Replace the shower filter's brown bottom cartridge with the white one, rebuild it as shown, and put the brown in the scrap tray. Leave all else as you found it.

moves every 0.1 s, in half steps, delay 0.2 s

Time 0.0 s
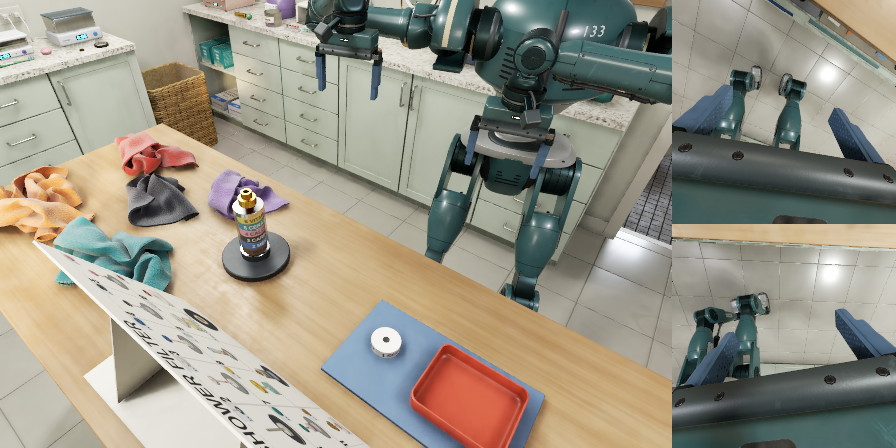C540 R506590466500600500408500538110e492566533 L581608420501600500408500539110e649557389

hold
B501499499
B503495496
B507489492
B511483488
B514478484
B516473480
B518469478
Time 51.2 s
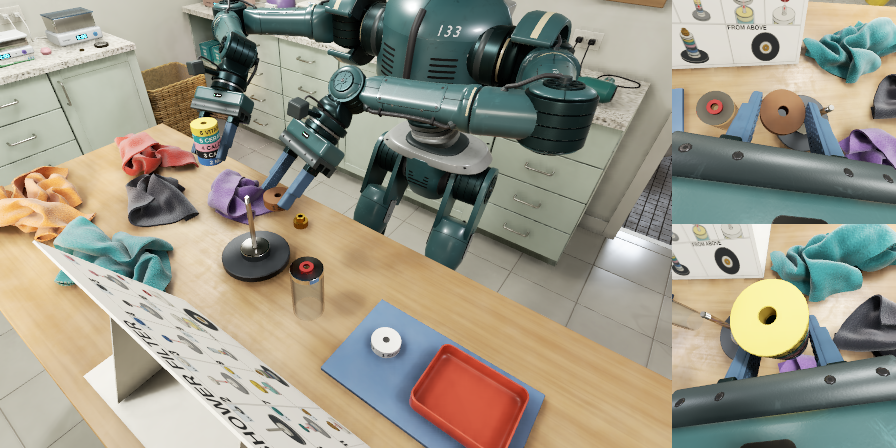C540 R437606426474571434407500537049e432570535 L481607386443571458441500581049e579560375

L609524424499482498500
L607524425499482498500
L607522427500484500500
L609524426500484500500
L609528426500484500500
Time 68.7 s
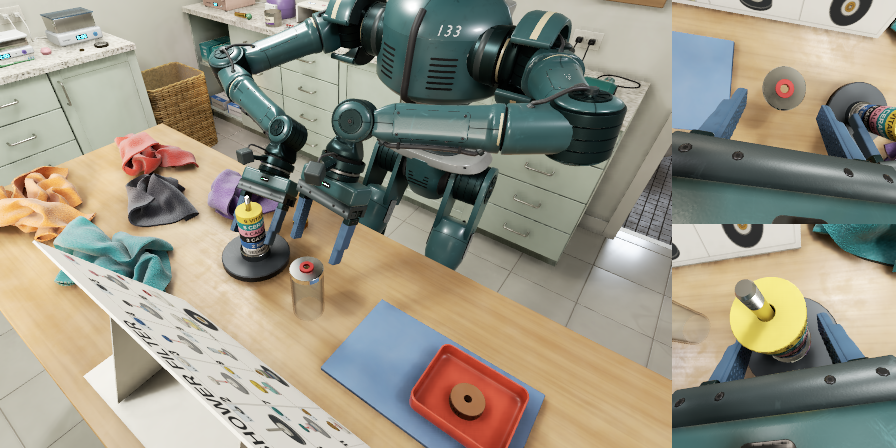C540 R459635401467571438412500547073e437587498 L493619373471591469427500568080e581562374

R514444550500498500500
R500440551
R471442549500494500500e481454564
R442446547500492500500
R424448547500492500500
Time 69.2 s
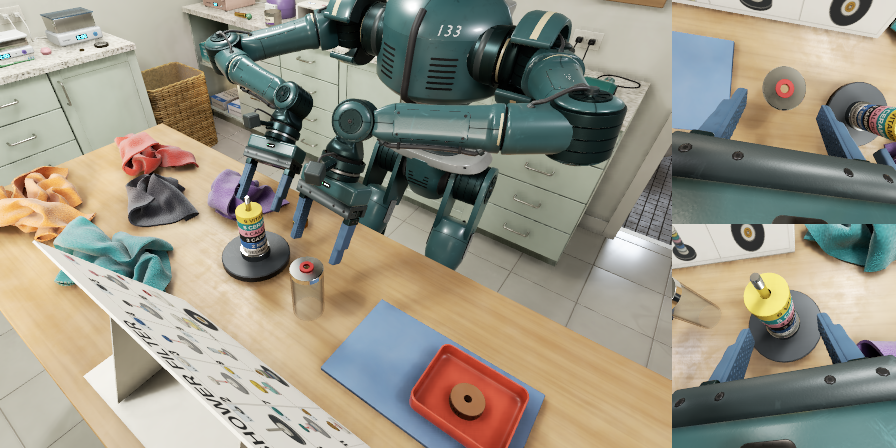C540 R459621413468571437411500545073e433579508 L493619373471591469427500568080e581562374

R418446545500492500500
R425452540500492500500
R437460532500492500500
R457472522
R473482514500498500500
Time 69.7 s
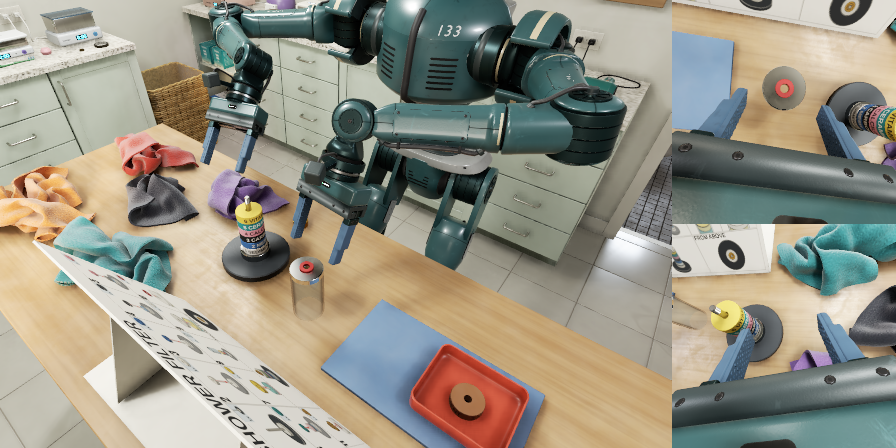C540 R440609424473571435408500538073e432571531 L493619373471591469427500568080e581562374

R487492505
hold
R500500500
hold
L500502500
L497510497
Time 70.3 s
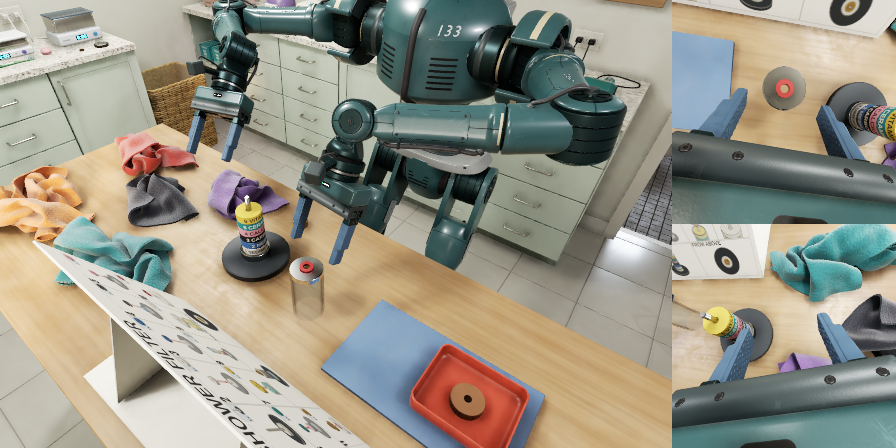C540 R437606426474571435407500538073e432570535 L493619373471591469427500568080e581562374

L493524492
L486544484
L482556479500500500492
L482558481
L485550482
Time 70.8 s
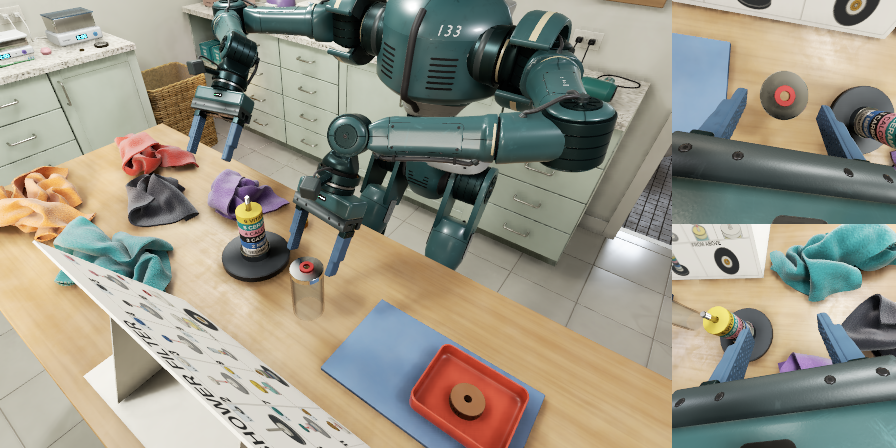C540 R437606426474571435407500538073e432570535 L490628371472591469427500568076e579566374

L489536487
L493524492501500502478
L494512496
L499504498500500500500
hold
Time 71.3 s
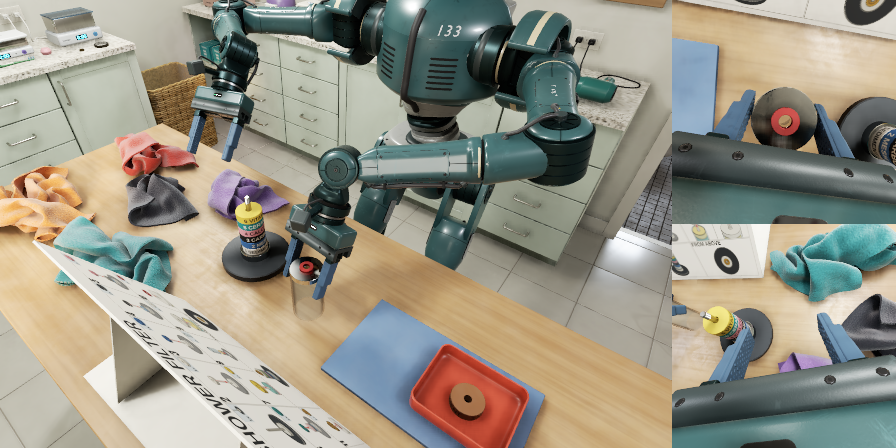C540 R437606426474571435407500538073e432570535 L487636368471591469427500568058e576571375

hold
L500492500
L500480500500500500490
L500460500
L500444500
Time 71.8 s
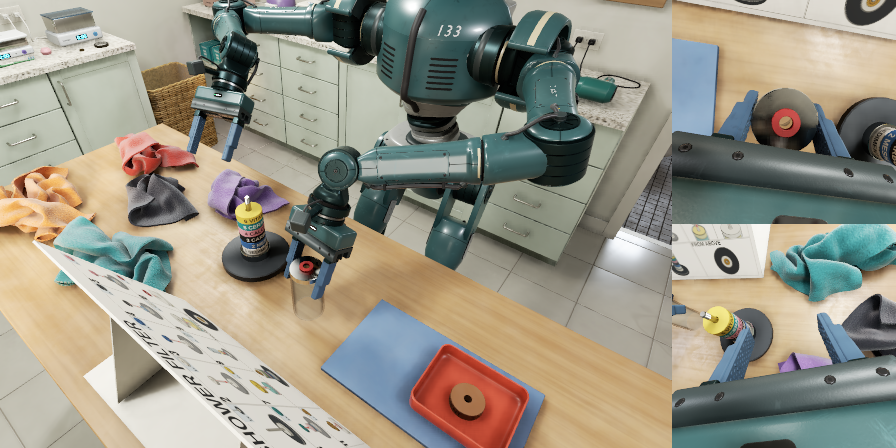C540 R437606426474571435407500538073e432570535 L487635368471591469427500568058e576570375

L500436500
L501438502
L501452502
L500472500
L499488498
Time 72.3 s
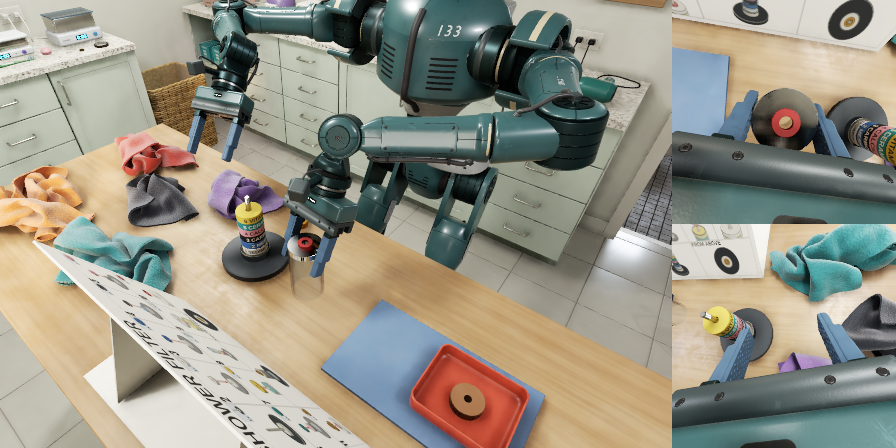C540 R437606426474571435407500538073e432570535 L487620368471591469427500568057e578563375

hold
hold
hold
L501488502
L501472502
L500448500
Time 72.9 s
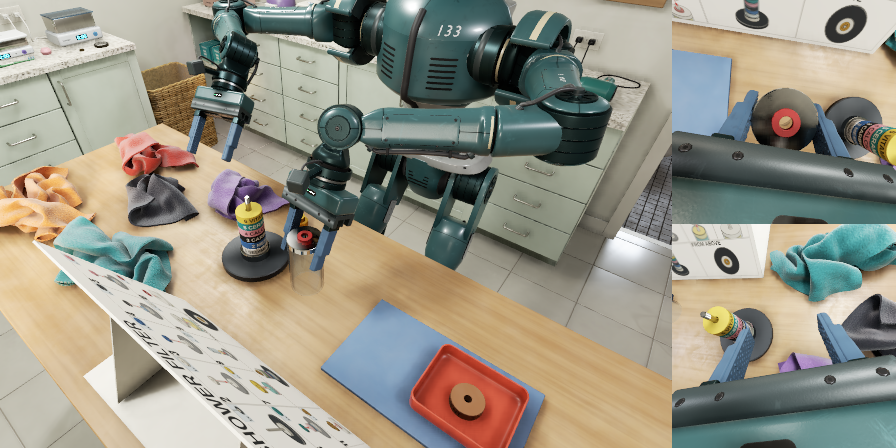C540 R437606426474571435407500538073e432570535 L487618368471591469427500568057e578562375

L499428503
L491416510500502500500
L482414521500506500500
L467428538500508500500
L455444553500512500500
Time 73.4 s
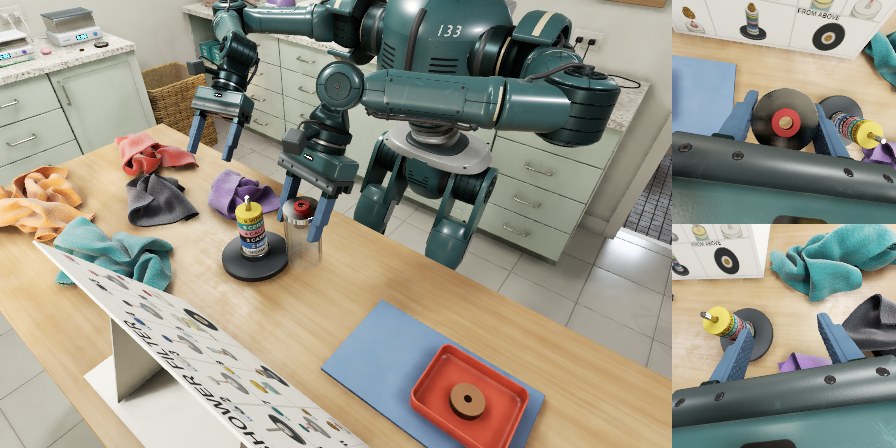C540 R437606426474571435407500538073e432570535 L486602369471591469427500569057e577556376

L438468569500516500500
L427484580500518500500
L423496586500520500500
L425500585500520500500
L436504570500516500500
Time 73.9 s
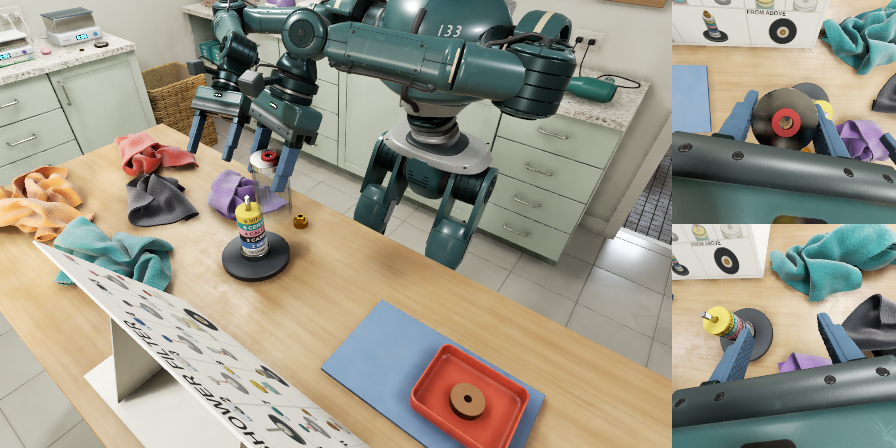C540 R437606426474571435407500538073e432570535 L471592385467591474437500578057e564550382

L450510555500512500500
L471526532499508503500
L488542515
L498542505500502500500
L498530501
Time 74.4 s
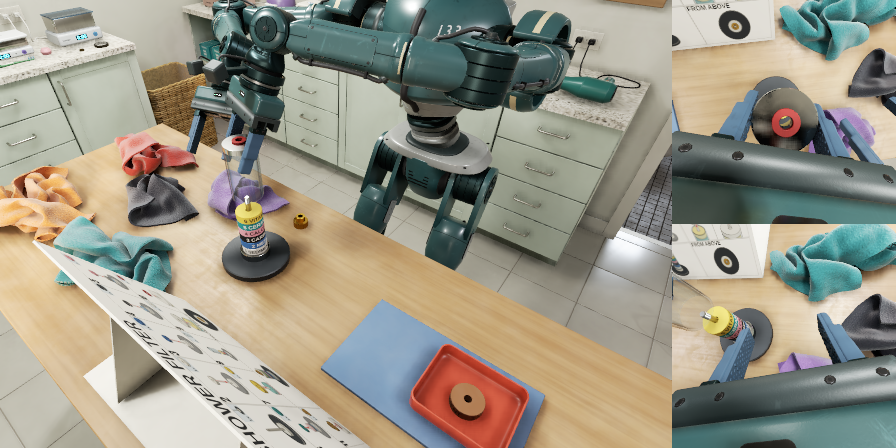C540 R437606426474571435407500538073e432570535 L458597400464591477447500585057e550552391

L498516501
L500506500
hold
hold
hold
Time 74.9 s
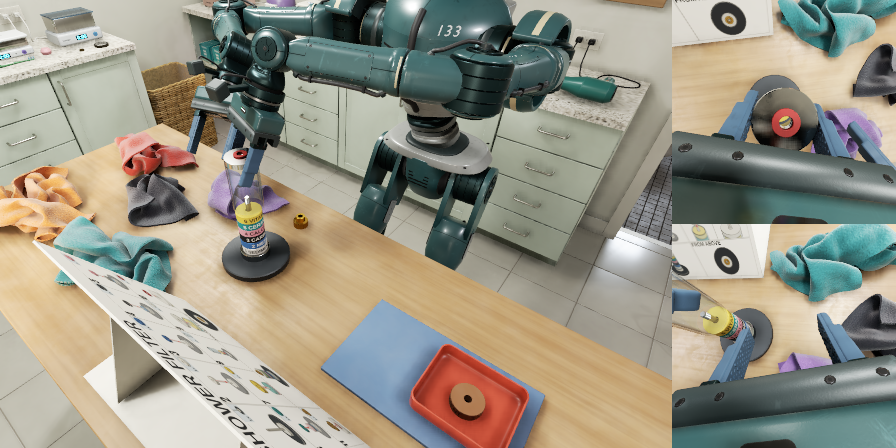C540 R437606426474571435407500538073e432570535 L458602400464591477447500585057e549554391

L499502498
L497506497
L497510499
L498510501
L500510500
L500508500
L500506500
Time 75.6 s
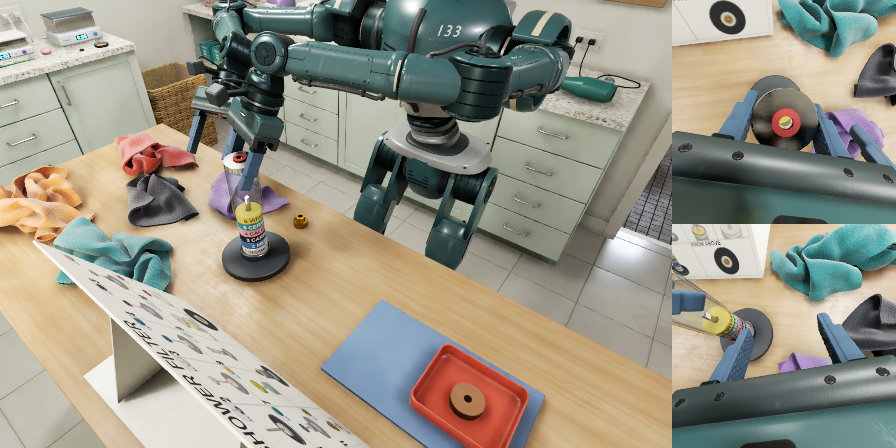C540 R437606426474571435407500538073e432570535 L457604400465591477447500585057e549555391

L500506500
L500508500
L500510500
L500510500
L500510500
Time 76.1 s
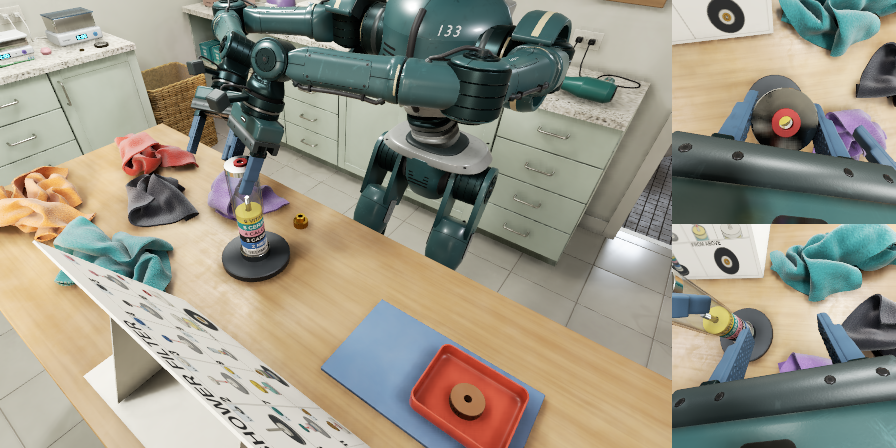C540 R437606426474571435407500538073e432570535 L457606400464591477447500585057e549557391

L500512500
L500512500
L500514500
L500518500
L500500500
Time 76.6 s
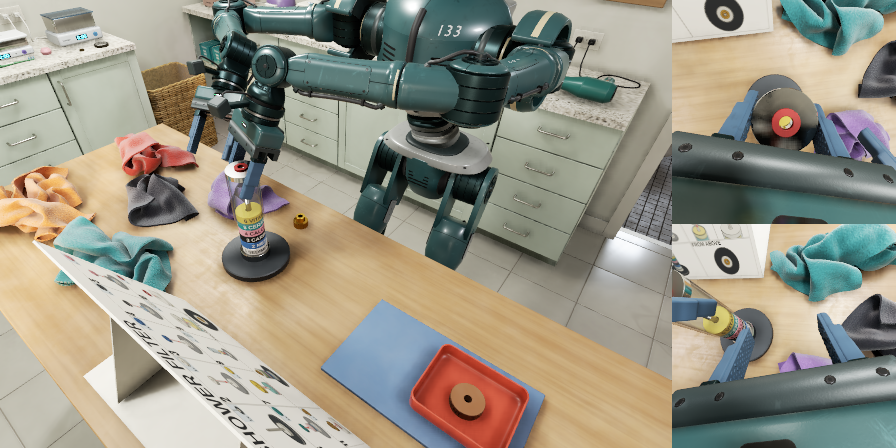C540 R437606426474571435407500538073e432570535 L457608400464591478447500585057e549558391

hold
hold
hold
hold
hold
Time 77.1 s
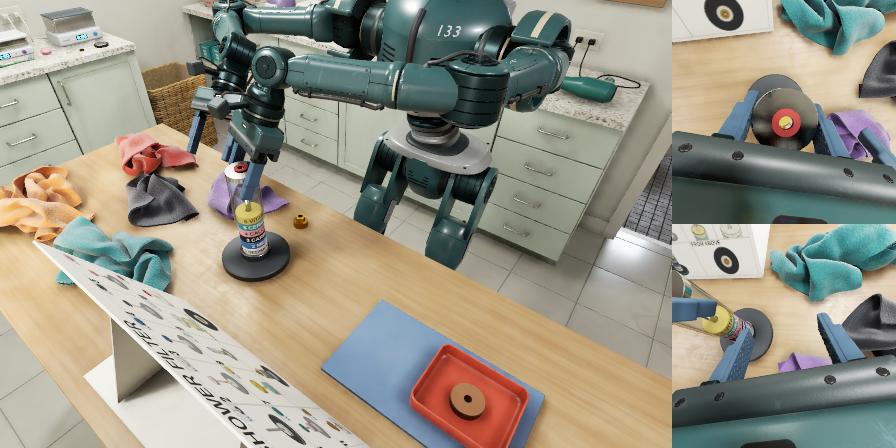C540 R437606426474571435407500538073e432570535 L457608400465591477447500585057e549558391

L501500497
hold
L501502497
L502500499
L504500501
hold
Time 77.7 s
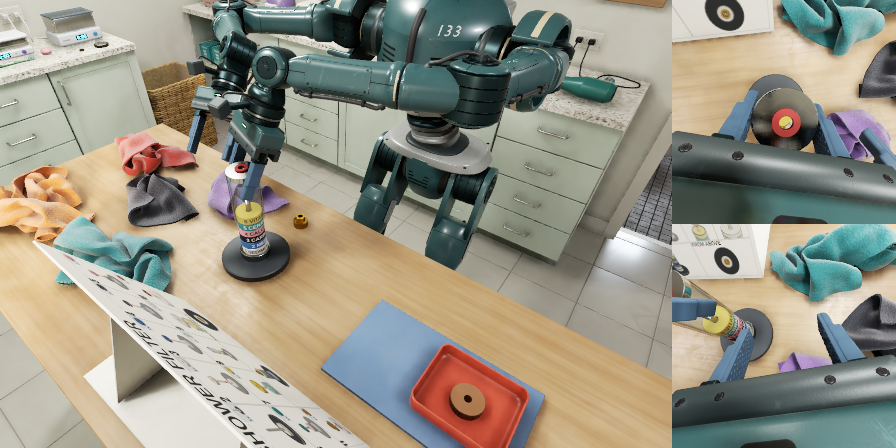C540 R437606426474571435407500538073e432570535 L458608400464591478447500585057e549558390

L501500502
L499500503
L497500503
hold
L496498501
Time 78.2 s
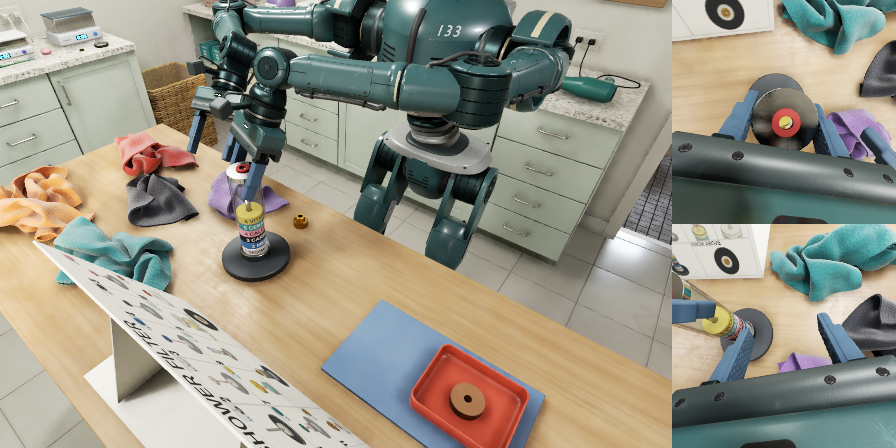C540 R437606426474571435407500538073e432570535 L458608400464591478447500585057e549558390

L497498499
L499500496
L501500496
L502500499
L503500501
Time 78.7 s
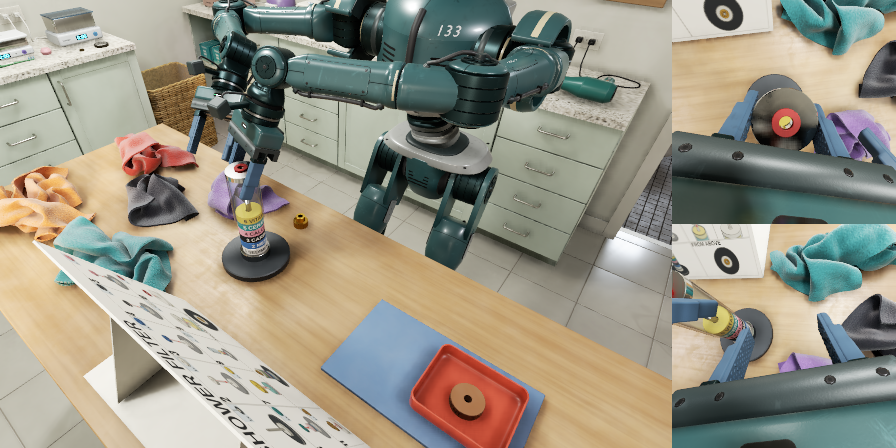C540 R437606426474571435407500538073e432570535 L457608400465591477447500585057e549558391

hold
hold
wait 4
L499500503
hold
hold
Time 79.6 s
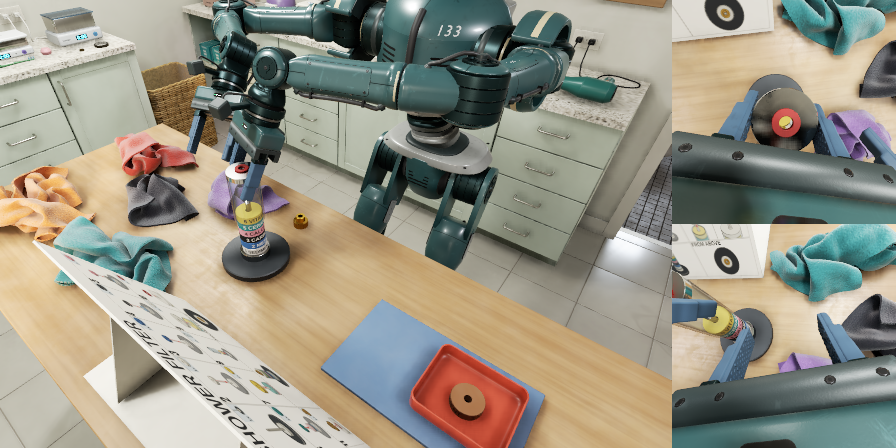C540 R437606426474571435407500538073e432570535 L458608400464591477447500585057e549558391

hold
L500502500
L500506500
L500510500
L500512500
L502510499
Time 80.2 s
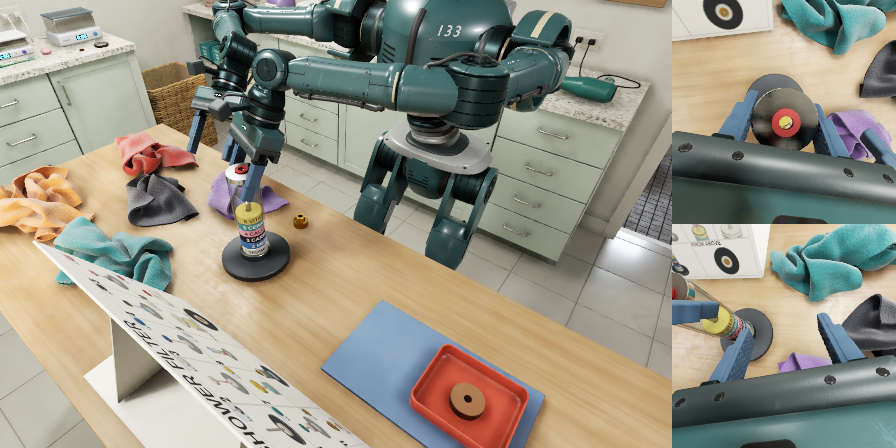C540 R437606426474571435407500538073e432570535 L457610400464591478447500585057e549558391

L502510499
L500510500
L500512500
L500512500
L500512500
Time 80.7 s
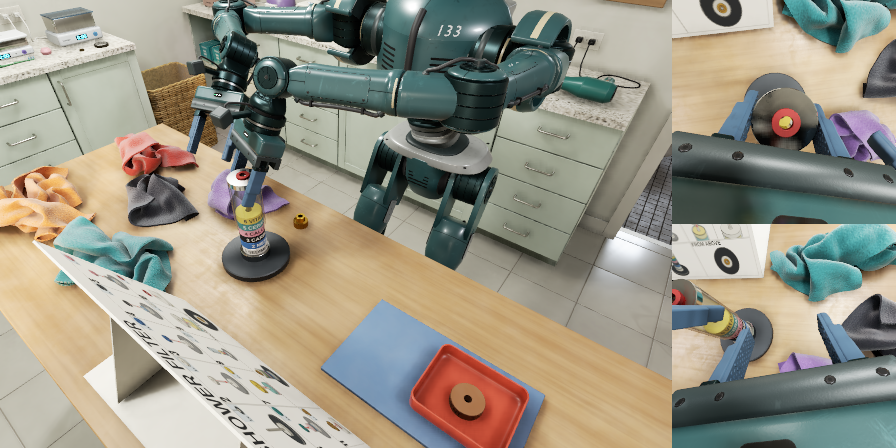C540 R437606426474571435407500538073e432570535 L458613400464591477447500585057e549560390

L500512500
L500512500
L500510500
L500510500
L500510500
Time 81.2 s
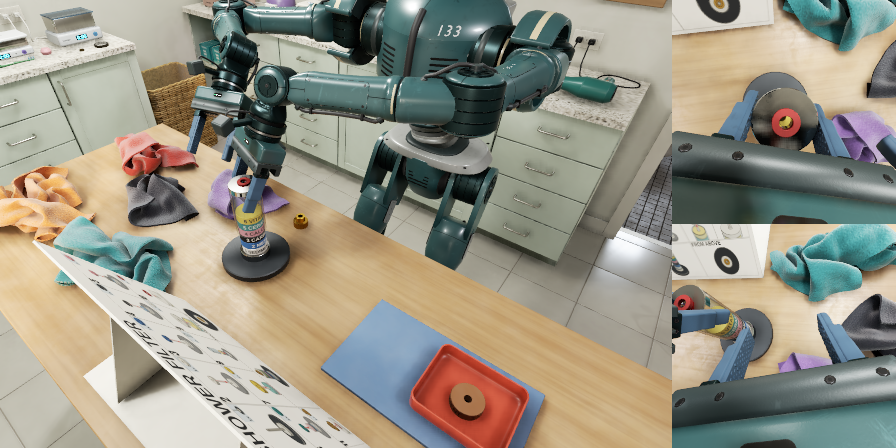C540 R437606426474571435407500538073e432570535 L458616400464591478447500585057e549561390

L500512500
L500512500
L500512500
L500510500
L501510502
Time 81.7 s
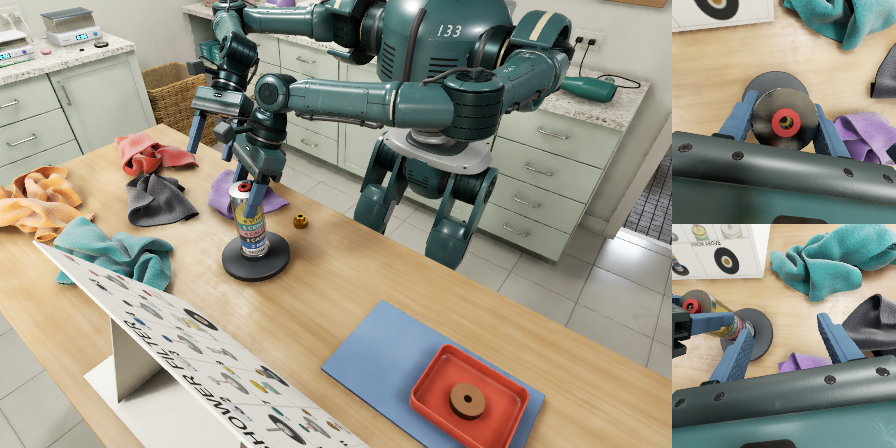C540 R437606426474571435407500538073e432570535 L458619400464591477447500585057e549563390

L503510501
L500508500
hold
L500500500
hold
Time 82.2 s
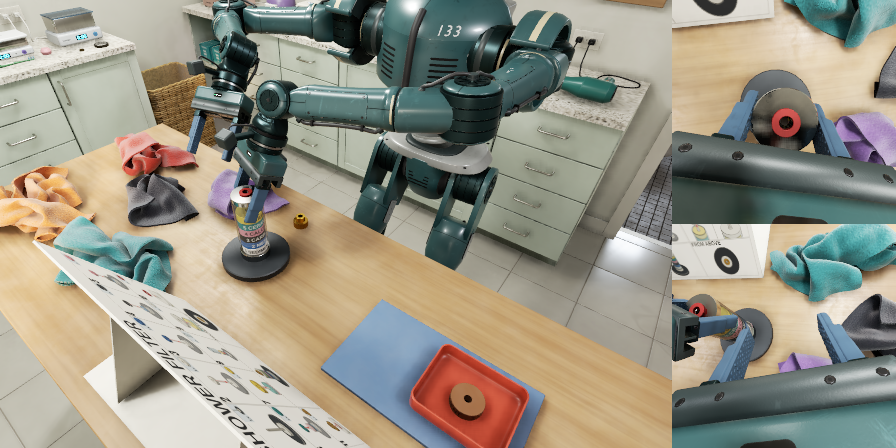C540 R437606426474571435407500538073e432570535 L458621400464591478447500585057e549564390

hold
hold
L500502500
L499506498
L499510498
L500510500
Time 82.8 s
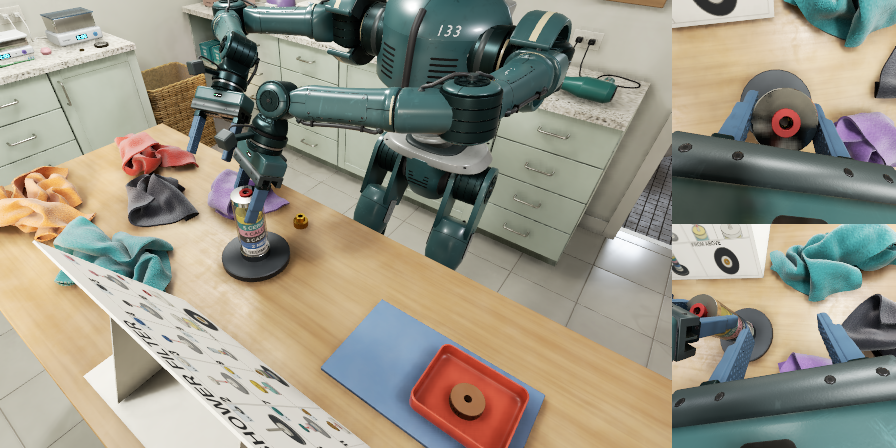C540 R437606426474571435407500538073e432570535 L458622400464591478447500585057e549564390

L500510500
L500508500
L500508500
L500510500
L500514500
L500500500
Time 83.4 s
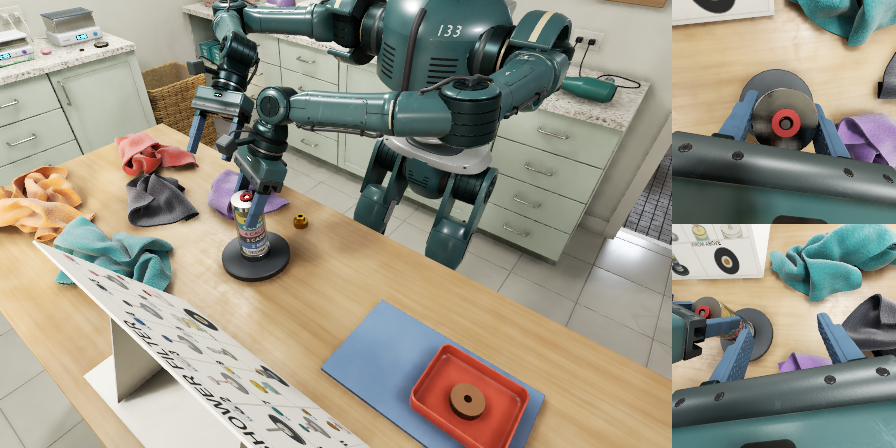C540 R437606426474571435407500538073e432570535 L458624400464591478447500585057e548565390

hold
hold
hold
hold
hold
L499502498
